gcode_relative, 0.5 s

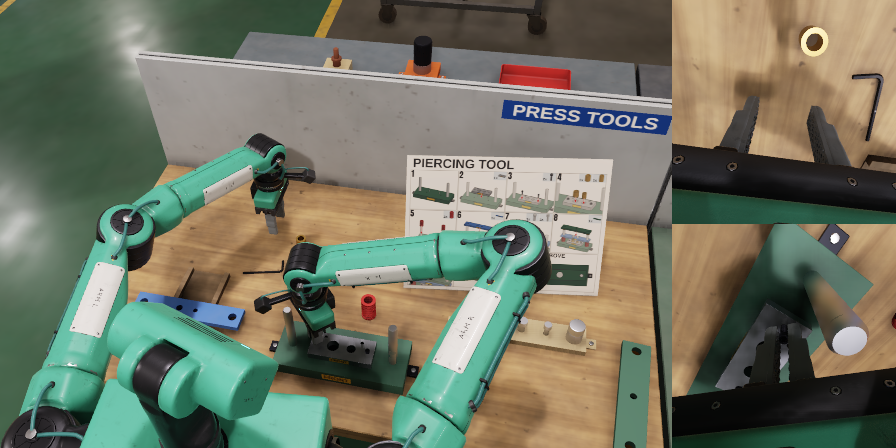R 460 -68 74, 0 0 -100, 81 59 0, 9. L 785 75 58, -1 0 -100, -99 11 1, 47. Base. Camera -319 -281 1231, 68 13 -72, 13 -99 -6

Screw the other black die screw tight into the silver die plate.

T1 G91 G1 X0.1 Y-0.2 Z-10.7 A0.0 B0.0 C0.0 S0.1
